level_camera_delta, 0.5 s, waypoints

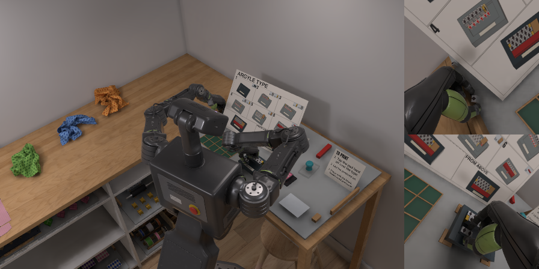R 59 1383 1311, -2 100 -3, 80 3 60, 5, tips 15 32 124, 16 61 125, 6 43 74, -10 41 66, -21 39 59. L -59 1399 1673, 1 100 0, -87 0 -50, 12, tips 15 -28 124, 15 -67 125, 6 -43 74, -10 -40 66, -21 -39 60. Base. Camera 1438, -7 67 73, 99 11 0

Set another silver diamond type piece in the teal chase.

R500500500500500500501t500501500i499501500m500500500r500500499l500500500 L501502499500500500493t500494500i500503500m500500500r500500499l500500500 B500500500
